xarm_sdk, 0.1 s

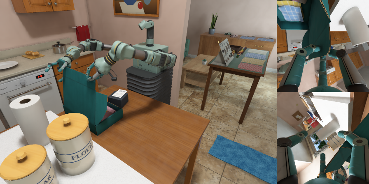R 798 -162 313, 85 45 -29, -53 74 -41, 92, tips 0 -54 147, 47 27 147, -47 27 147. L 745 121 343, 47 -60 -65, 70 70 -15, 3, tips 0 7 147, 13 -8 146, -6 -4 147. Base. Camera 1183 840 710, -66 -56 -50, -64 77 -1
right.set_servo_cartesian([798.1, -162.3, 313.3, -125.3, 60.1, -93.6])
right.set_gripper_position(551)
right.move_thumb(0.0, -54.3, 146.5)
right.move_index(46.6, 26.9, 146.8)
right.move_middle(-47.0, 27.0, 146.5)
left.set_servo_cartesian([744.6, 120.8, 342.7, -167.2, 48.5, 144.9])
left.set_gripper_position(20)
left.move_thumb(0.0, 6.7, 146.7)
left.move_index(13.1, -7.5, 146.5)
left.move_middle(-6.0, -3.8, 147.3)
base.move(0.0, 0.0, 0.0)

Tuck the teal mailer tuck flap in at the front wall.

right.set_servo_cartesian([798.0, -162.3, 313.2, -124.9, 60.0, -93.2])
right.set_gripper_position(549)
right.move_thumb(0.0, -54.2, 146.5)
right.move_index(46.5, 26.9, 145.8)
right.move_middle(-45.6, 27.7, 146.6)
left.set_servo_cartesian([743.7, 120.7, 341.8, -167.2, 48.6, 144.9])
left.set_gripper_position(0)
left.move_thumb(0.0, 2.9, 145.2)
left.move_index(7.7, -4.8, 144.1)
left.move_middle(-0.2, -0.2, 143.9)
base.move(0.1, 0.0, 0.0)
